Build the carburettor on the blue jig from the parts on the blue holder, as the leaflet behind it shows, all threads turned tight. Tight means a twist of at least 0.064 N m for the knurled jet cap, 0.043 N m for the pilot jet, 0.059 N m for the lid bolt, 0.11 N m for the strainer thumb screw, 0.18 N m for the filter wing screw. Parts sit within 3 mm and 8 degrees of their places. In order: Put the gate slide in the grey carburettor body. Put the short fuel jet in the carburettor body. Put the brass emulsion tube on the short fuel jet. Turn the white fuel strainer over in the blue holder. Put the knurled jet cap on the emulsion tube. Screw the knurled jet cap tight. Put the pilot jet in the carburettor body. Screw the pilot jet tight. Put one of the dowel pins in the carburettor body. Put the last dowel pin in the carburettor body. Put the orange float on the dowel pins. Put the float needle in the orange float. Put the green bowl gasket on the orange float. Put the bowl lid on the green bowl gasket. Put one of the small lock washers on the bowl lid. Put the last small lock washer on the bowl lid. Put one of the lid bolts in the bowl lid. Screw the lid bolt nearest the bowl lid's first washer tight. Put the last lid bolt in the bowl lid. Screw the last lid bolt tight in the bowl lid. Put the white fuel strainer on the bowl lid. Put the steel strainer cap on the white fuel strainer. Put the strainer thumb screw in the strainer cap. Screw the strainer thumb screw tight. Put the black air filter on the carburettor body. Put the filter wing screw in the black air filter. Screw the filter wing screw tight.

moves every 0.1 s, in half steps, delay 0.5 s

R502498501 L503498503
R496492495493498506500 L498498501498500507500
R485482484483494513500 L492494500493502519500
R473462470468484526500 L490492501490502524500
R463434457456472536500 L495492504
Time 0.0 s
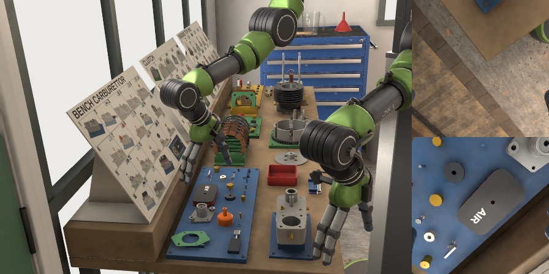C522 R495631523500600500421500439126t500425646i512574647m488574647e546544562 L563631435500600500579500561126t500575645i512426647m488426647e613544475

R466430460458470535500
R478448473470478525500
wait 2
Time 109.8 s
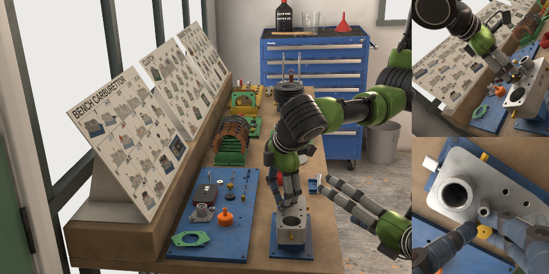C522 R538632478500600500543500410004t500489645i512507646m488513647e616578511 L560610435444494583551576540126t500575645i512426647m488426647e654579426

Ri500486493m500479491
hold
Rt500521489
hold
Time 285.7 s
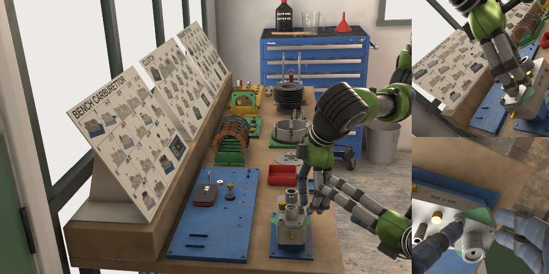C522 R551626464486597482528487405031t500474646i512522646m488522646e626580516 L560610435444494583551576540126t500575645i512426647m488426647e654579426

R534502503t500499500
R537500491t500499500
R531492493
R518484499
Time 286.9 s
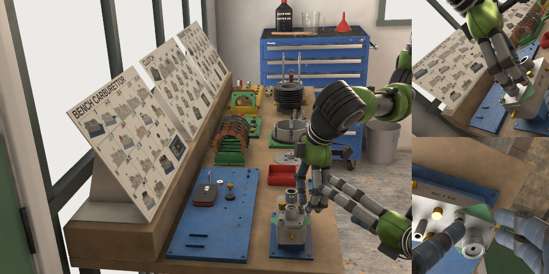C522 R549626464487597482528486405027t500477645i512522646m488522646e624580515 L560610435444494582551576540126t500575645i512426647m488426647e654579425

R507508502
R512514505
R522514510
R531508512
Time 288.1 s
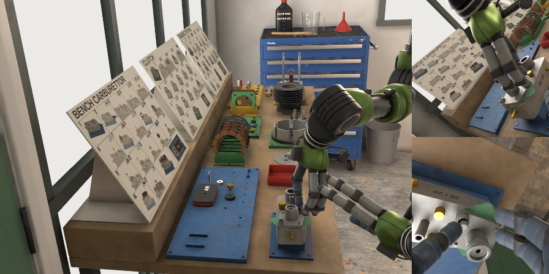C522 R549628465486597482528487405033t500472646i512522646m488522646e625580516 L560610435444494583551576540126t500575645i512426647m488426647e654579426

R509516510t500498501
R527508513
R534502503
R537500491
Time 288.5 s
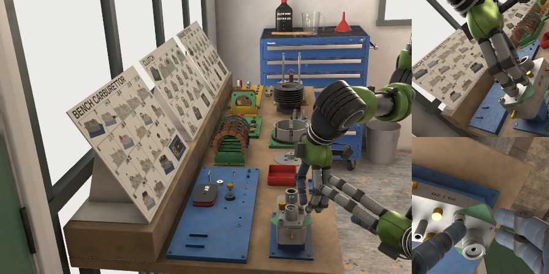C522 R549626464487597482528486405027t500478645i512522646m488522646e624580515 L560610435444494582551576540126t500575645i512426647m488426647e654579425

R531492491t500501500
R516482497t500505499
R485484498t500506499
R458496498t500504499
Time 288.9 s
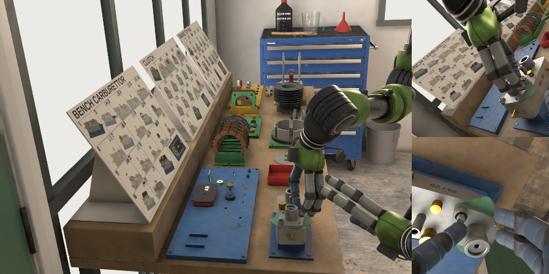C522 R547628464487597482528486405027t500478645i512522646m488522646e624580515 L560610435444494583551576540126t500575645i512426647m488426647e654579425

R460510497t500502500
R482516501
R509516510t500499500
R527508513t500499500
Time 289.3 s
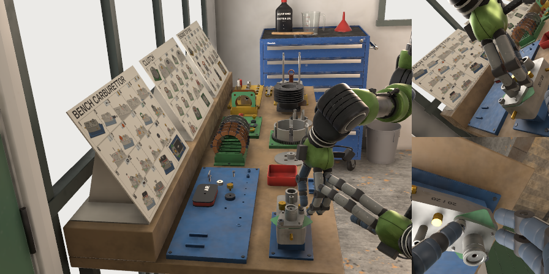C522 R551627464487597482528486405031t500474646i512522646m488522646e626580516 L560610435444494583551576540126t500575645i512426647m488426647e654579426

R534502503
R537500491
R531492491
R516482497
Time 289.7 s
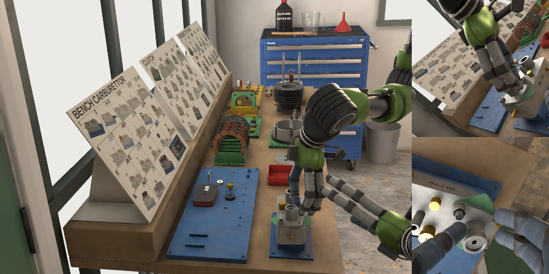C522 R546627463487598482528486405027t500478645i512522646m488522646e623580514 L560610435444494582551576540126t500575645i512426647m488426647e654579425

R485484498t500506499
R458496498t500505499
R462510497t500503500
R482516501t500500501
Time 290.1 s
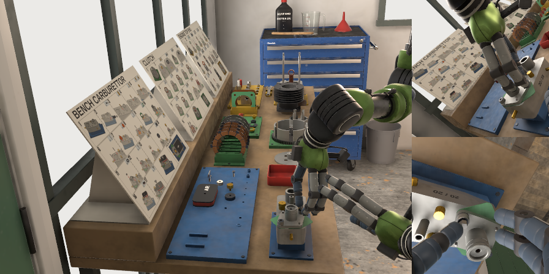C522 R549628464486597482528487405032t500473646i512522646m488522646e625580516 L560610435444494583551576540126t500575645i512426647m488426647e654579426

R509516510t500498501
R527508513
R534502503
R537500491
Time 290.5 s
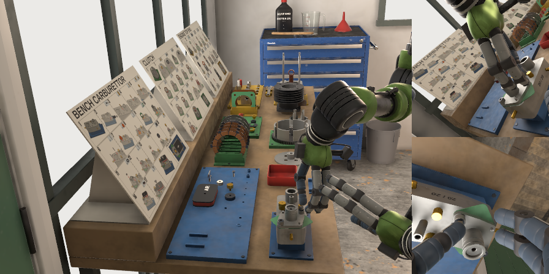C522 R549626464487597482528486405028t500477645i512522646m488522646e624580515 L560610435444494582551576540126t500575645i512426647m488426647e654579425

R531490491
R516480497t500506498
R485482498t500508498
R458496498t500506498
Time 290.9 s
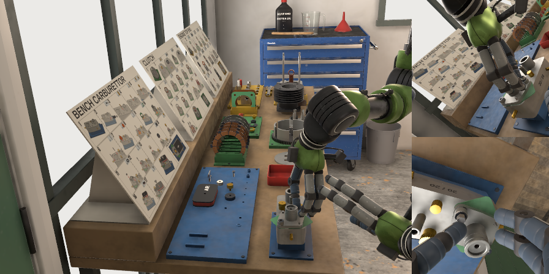C522 R547628464486597482528486405028t500477646i512522646m488522646e624580515 L560610435444494583551576540126t500575645i512426647m488426647e654579425

R460510497t500502500
R482516501t500499500
R511514509t500498501
R527508513
